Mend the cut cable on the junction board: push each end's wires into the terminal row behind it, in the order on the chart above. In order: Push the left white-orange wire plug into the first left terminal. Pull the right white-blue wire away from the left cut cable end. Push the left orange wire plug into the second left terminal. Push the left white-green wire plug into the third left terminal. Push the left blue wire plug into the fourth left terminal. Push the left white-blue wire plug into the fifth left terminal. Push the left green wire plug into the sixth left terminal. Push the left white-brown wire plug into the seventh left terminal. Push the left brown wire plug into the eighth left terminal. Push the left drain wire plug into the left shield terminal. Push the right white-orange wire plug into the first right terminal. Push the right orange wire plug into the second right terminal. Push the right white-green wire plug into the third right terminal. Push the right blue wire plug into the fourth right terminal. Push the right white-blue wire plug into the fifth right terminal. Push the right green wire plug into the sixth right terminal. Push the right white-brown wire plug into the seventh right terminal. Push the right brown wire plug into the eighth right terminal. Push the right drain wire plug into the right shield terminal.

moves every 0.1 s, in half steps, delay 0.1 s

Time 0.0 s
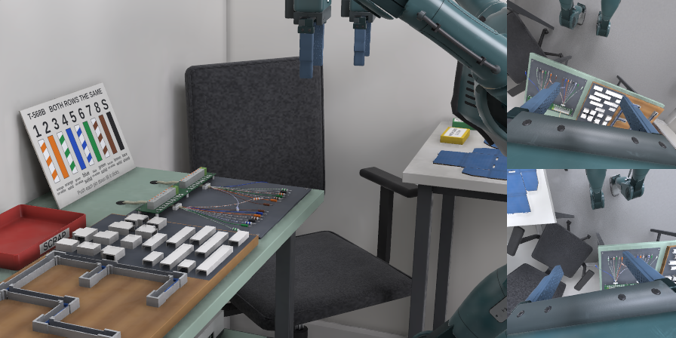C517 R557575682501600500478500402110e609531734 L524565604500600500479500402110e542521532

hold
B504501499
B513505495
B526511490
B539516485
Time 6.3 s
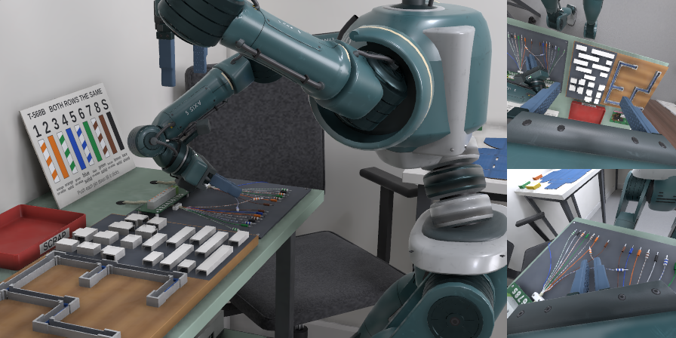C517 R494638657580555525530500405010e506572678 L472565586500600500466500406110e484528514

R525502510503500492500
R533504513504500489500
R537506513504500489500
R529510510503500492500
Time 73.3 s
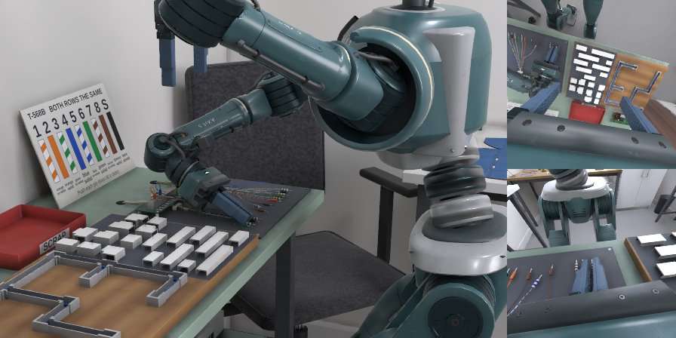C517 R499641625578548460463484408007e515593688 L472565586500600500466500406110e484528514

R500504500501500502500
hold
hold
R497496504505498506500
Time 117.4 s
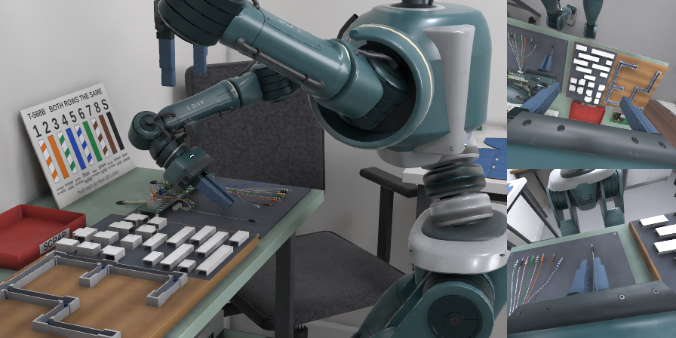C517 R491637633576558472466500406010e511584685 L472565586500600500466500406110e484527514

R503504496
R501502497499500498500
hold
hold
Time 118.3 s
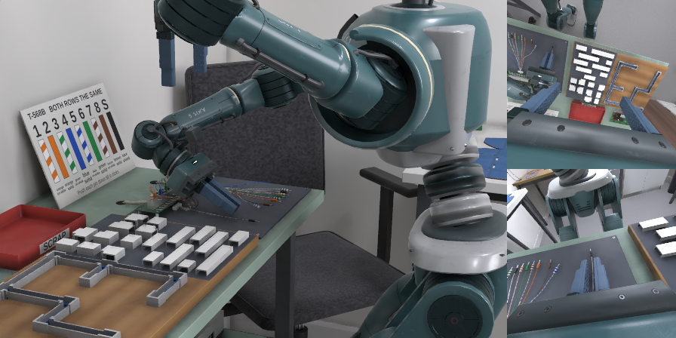C517 R494638632579553469463500407010e513588685 L472565586500600500466500406110e484527514

R530512488497500495500
R521512492500500496500
R509510496
R505508497
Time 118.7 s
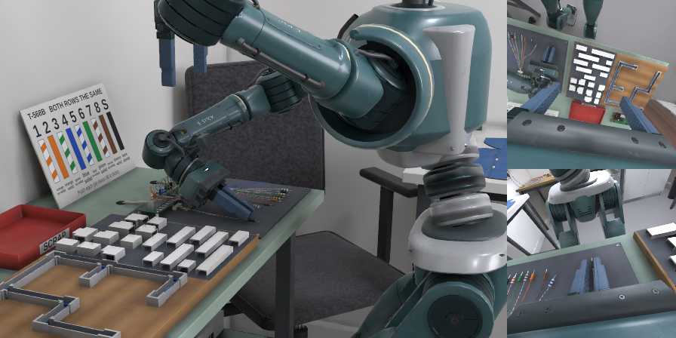C517 R501640629581549468463500407010e515591687 L472565586500600500466500406110e484527514

hold
R502504499
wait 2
R502504499500500500489
hold
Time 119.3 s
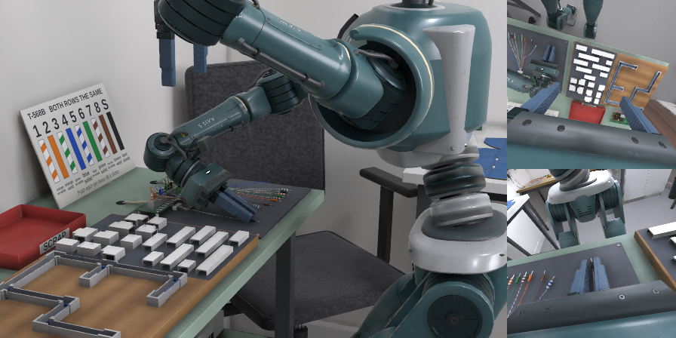C517 R501641629581549468463500407010e515591687 L472565586500600500466500406110e484527514

hold
hold
hold
hold
R499500503500498504500
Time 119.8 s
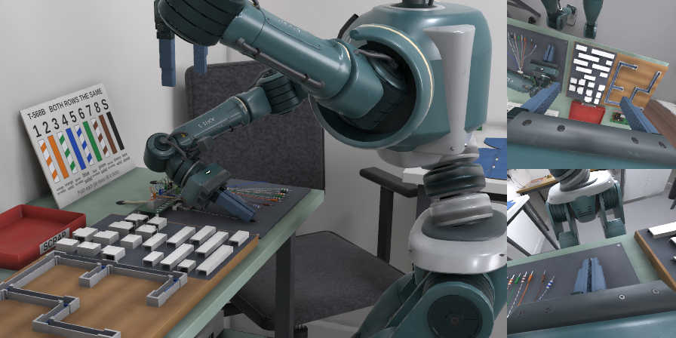C517 R501641629581548468463500407003e515591687 L472565586500600500466500406110e484527514

R495492504503494512500
R490482512508490521500e490462516
R485476514509488527500
R480474519508486530500
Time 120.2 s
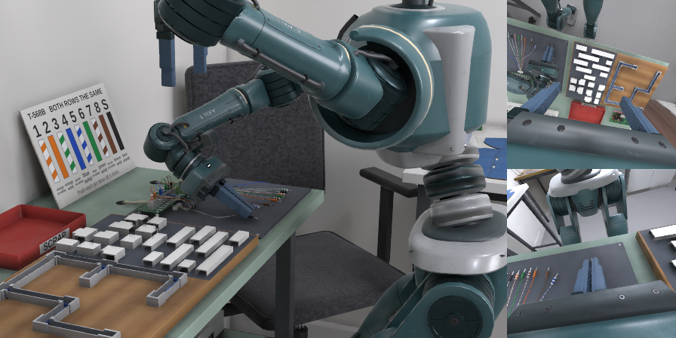C517 R500639630577558474468500405003e514588689 L472565586500600500466500406110e484528514

R476474523506484530500
R475474526507484532500
R475476526507484532500
R475476526507484532500
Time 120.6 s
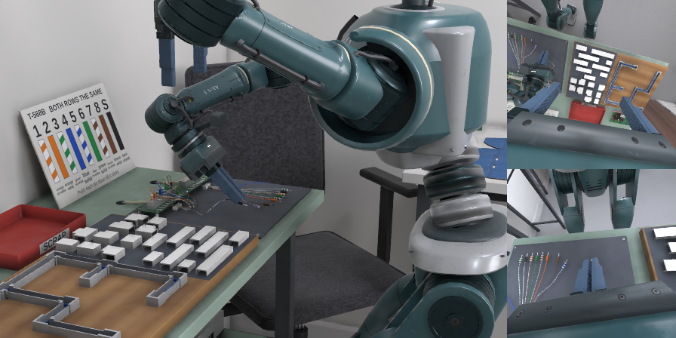C517 R495634635565575485479498402003e513579693 L472565586500600500466500406110e484528514

R473478527507484532500
R473482527507484532500
R474486524504484531500
R474490524500484531500
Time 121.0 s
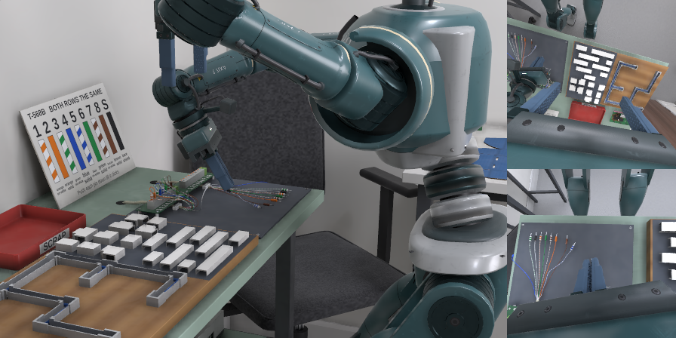C517 R489629640547588495491499400003e514571697 L472565586500600500466500406110e484528514

R472494525498484532500
R471496528499484534500
R471496528499484534500
R471496528498484532500
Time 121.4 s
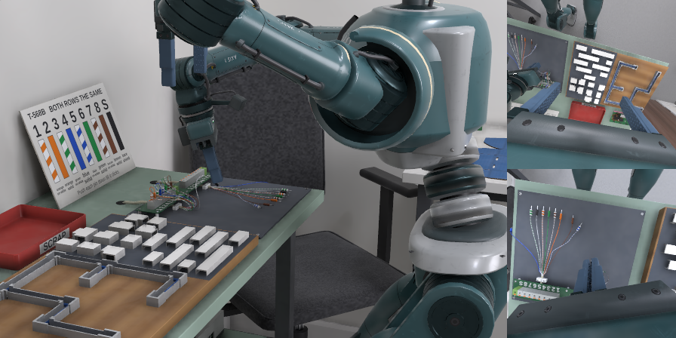C517 R484628646525597498503497400003e517567703 L472565586500600500466500406110e484528514

R472496525498484532500
R472496525498484532500
R471496528496484533500
R469498528497484535500
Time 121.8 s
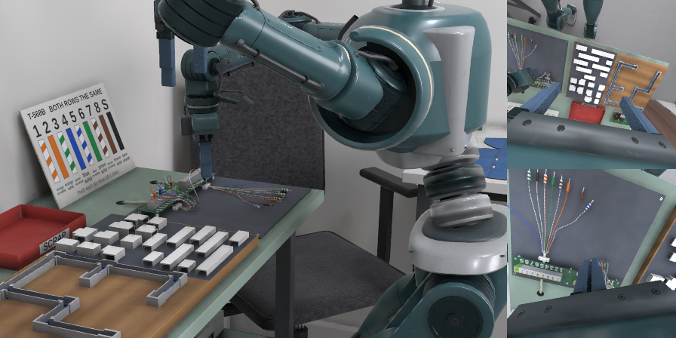C517 R478627651502600498516498401003e522565710 L472565586500600500466500406110e484528514

R468500527497484535500
R469502524496484533500
R468506525493484530500
R468510525491484531500
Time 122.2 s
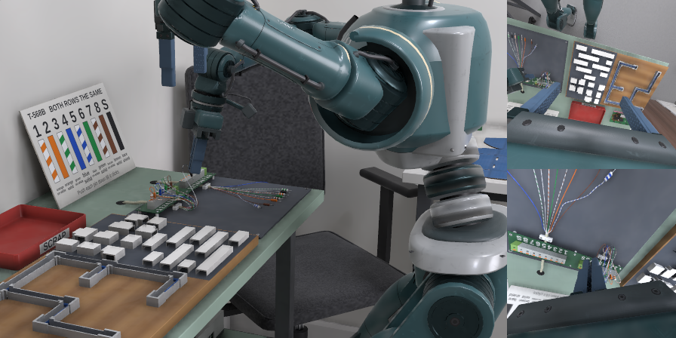C517 R471627656478597493527500404003e529565717 L472565586500600500466500406110e484528514

R466512526491486531500
R469512522491486527500
R475510517493488521500
R483508511495492516500
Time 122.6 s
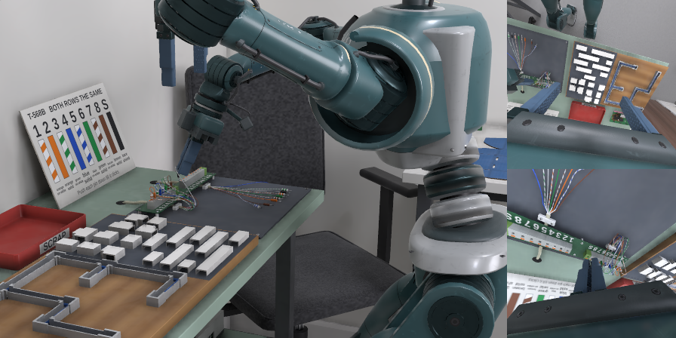C517 R465630661461590484538500407003e537569723 L472565586500600500466500406110e484528514

R492504506
R496502502499498503500
hold
hold
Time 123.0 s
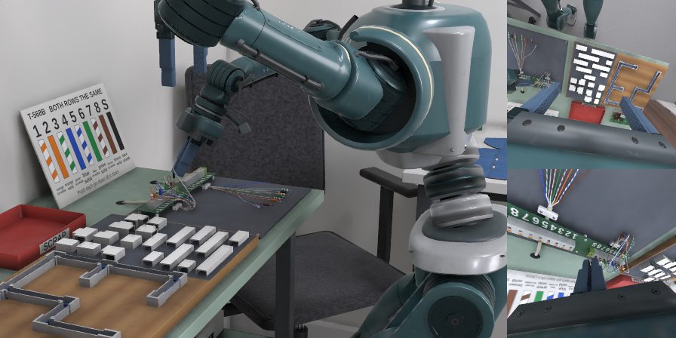C517 R463631662456588481540500409003e540571725 L472565586500600500466500406110e484528514

hold
R500504500
R500508500
R502512499
R502510499
R500510500
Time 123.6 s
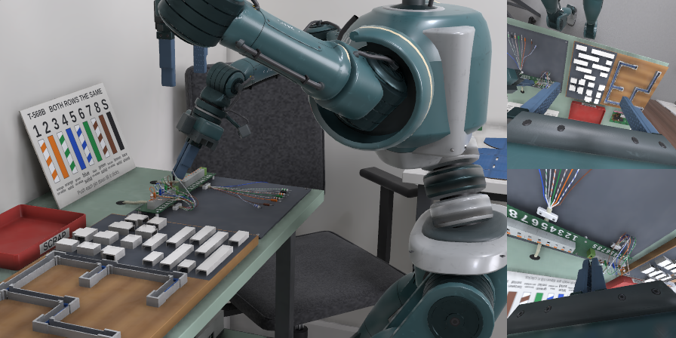C517 R463632662456588481540500408003e540572725 L472565586500600500466500406110e484528514

R500508500
hold
hold
hold
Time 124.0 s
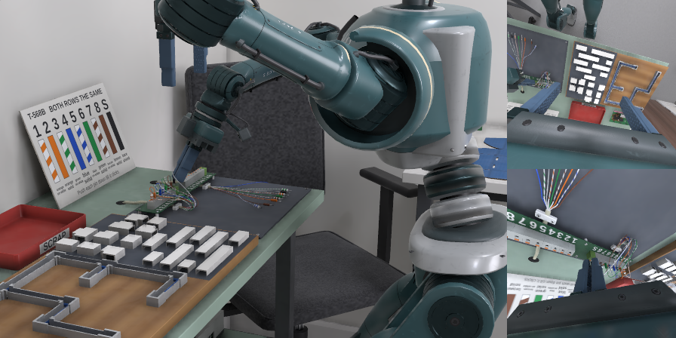C517 R463633662456588481540500408003e540572725 L472565586500600500466500406110e484528514

R500506500
R500512500
R500514500500500500500
R500514500
hold
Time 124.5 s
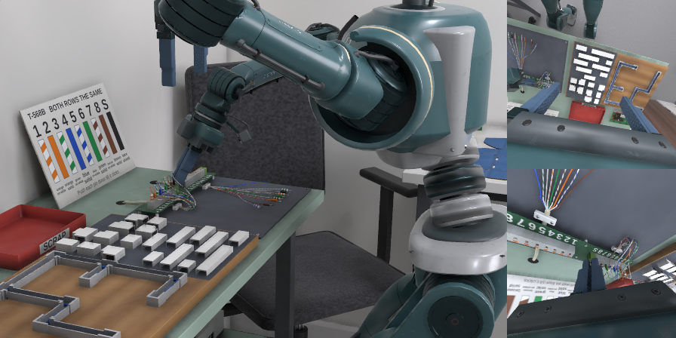C517 R463635662455587481540500408003e540573724 L472565586500600500466500406110e484528514

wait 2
R500504500
R500502500
R500500500
R500498500
hold
R500498500500500500510
R500498500500500500507
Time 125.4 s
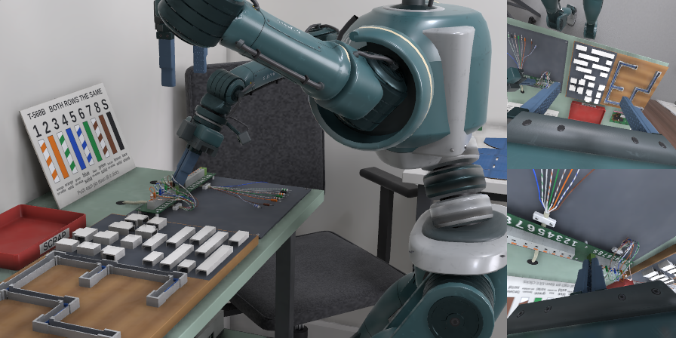C517 R463635662456588481540500408003e540573724 L472565586500600500466500406110e484528514

hold
hold
hold
hold
R505490502503504492500
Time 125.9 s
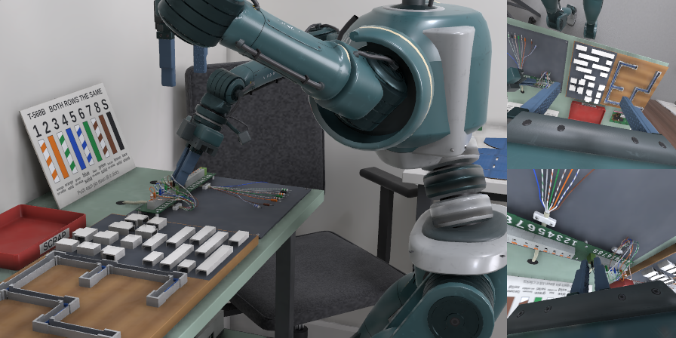C517 R463635662456588481540500408010e540573724 L472565586500600500466500406110e484528514

R511480504505510484500e483474493
R518472505508514476500e477464489
R525474506509516469500
R531482505508518467500
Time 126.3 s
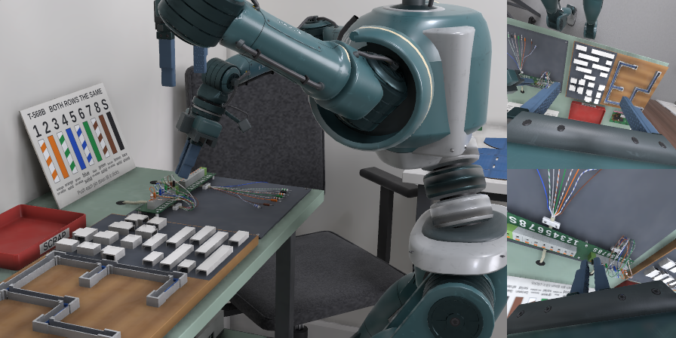C517 R466631663466593488533499406010e537569723 L472565586500600500466500406110e484528514

R536490505507518468500
R538494506506518466500
R539494507505518464500
R538496506506516466500
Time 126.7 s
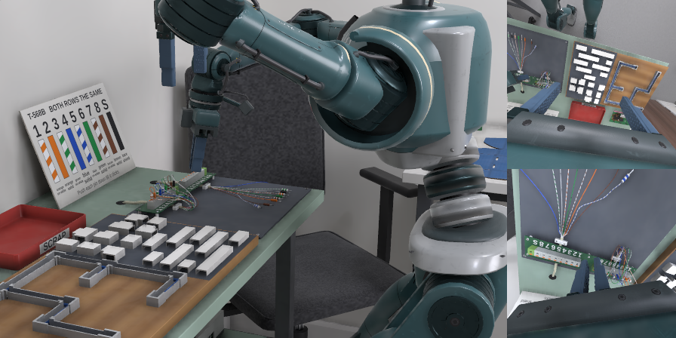C517 R473629664488599495520498402010e532565720 L472565586500600500466500406110e484528514

R537496507506516466500
R537496507506516466500
R537496507506518466500
R538502506503518465500
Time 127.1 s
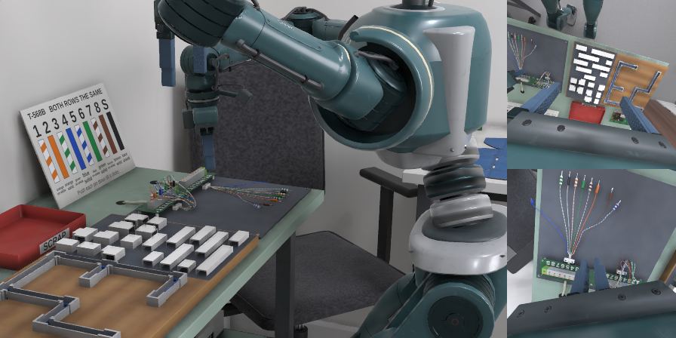C517 R481628666512599499508498400010e529563717 L472565586500600500466500406110e484528514

R537506507501518466500
R537512507497516466500
R537514507497516466500
R537516507497516466500
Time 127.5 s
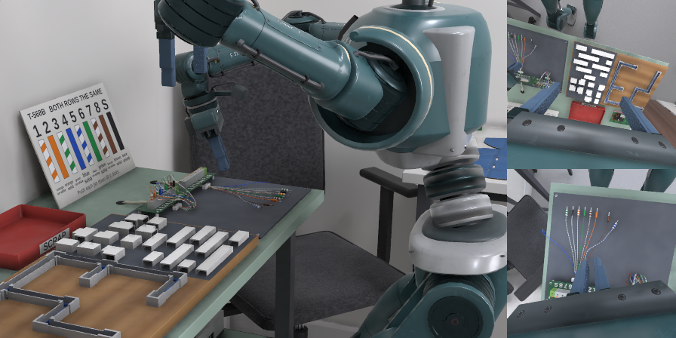C517 R488629667536593496495498400010e527565715 L472565586500600500466500406110e484528514

R535514507495518467500
R537516507495518467500
R538516508495518467500
R537516507495516467500
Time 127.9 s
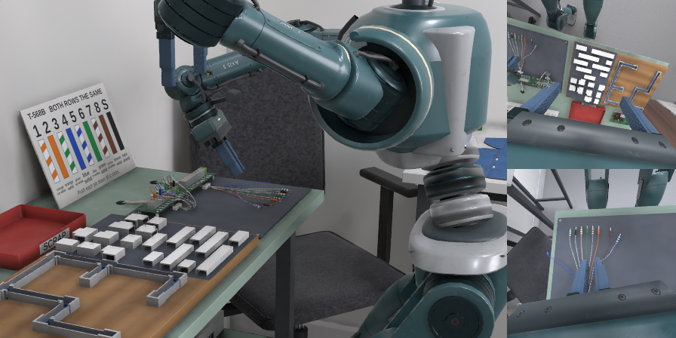C517 R496632668556582488482498402010e527570714 L472565586500600500466500406110e484528514

R535516507495516467500e501520497
R535518507492516466500e501516497
R533518508491518469500e499512498
R526516507492514475500
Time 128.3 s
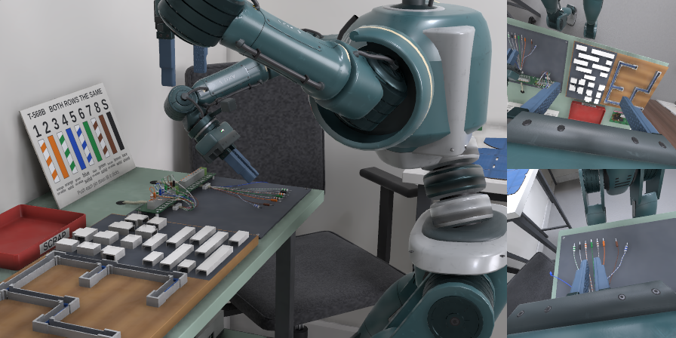C517 R503635670572565477470499405010e527574714 L472565586500600500466500406110e484528514

R519512506495510480500
R513508503497506488500
R507504501497504495500
R502502499499502498500
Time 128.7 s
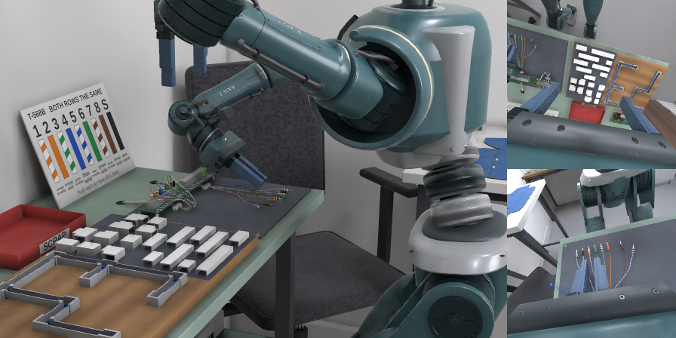C517 R507638671578555469463500407010e528578714 L472565586500600500466500406110e484528514

hold
R500500500
hold
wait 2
R513502496498500496503
